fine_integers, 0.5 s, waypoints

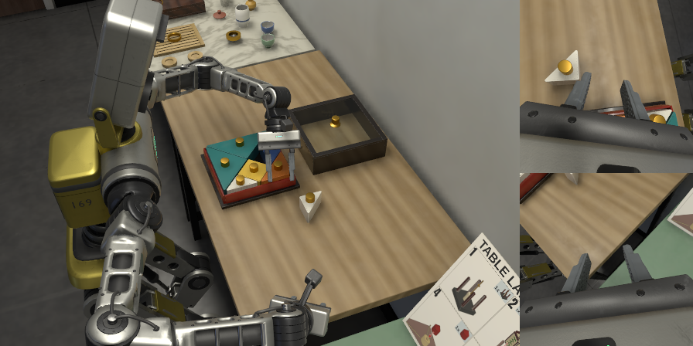R 365 -409 157, 35 61 -71, 87 -50 0, 51. L 415 18 107, -12 -66 -74, -98 17 1, 46. Base. Camera 170 -1044 1192, 13 70 -70, 98 -22 -4
36545,-40948,15729,-22461,-13023,-9326,5069,41511,1832,10659,16129,-19185,6152,4639,0,0,0

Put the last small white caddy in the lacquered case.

36545,-40950,15738,-22451,-13019,-9331,5069,48434,-2245,9415,15568,-19980,5692,5139,-7,-5,1
